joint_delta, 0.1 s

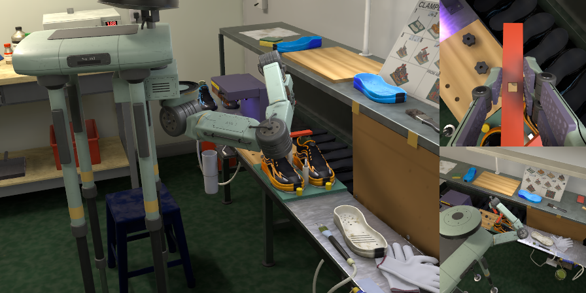R joints 48 87 -62 132 -92 81 21, 631 199 228, 35 49 -80, 88 -47 9, 25. Torso joints 612. Base. Camera 209 -1671 859, 8 92 -38, 99 -10 -5

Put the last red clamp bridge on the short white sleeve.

R570497519535504520555491
